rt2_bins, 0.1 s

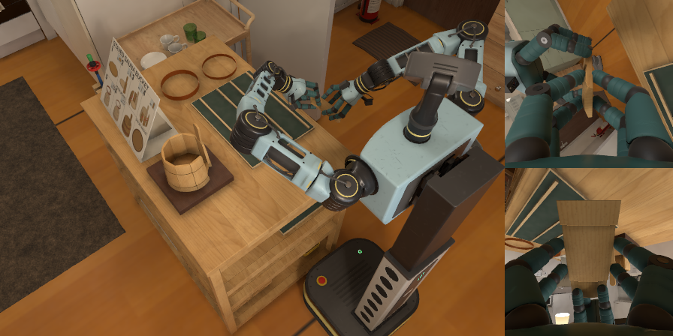R 417 -56 218, 43 52 -74, -77 64 0, 56, tips 19 -36 131, 19 36 131, -19 35 131, -19 -36 131. L 449 -17 251, -35 -66 -67, 44 51 -74, 4, tips 19 9 130, 19 -11 131, -19 -11 131, -19 9 130. Base. Camera -281 713 1328, 48 -30 -82, -58 -81 -5

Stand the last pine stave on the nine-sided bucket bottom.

0 125 124 133 128 128 128 98 128 128 128 128 128 128 128 129 128 128 129 128 130 135 130 129 126 128 255 128 128 128 128 128 128 128 128 128 128 128 128 128 128 128
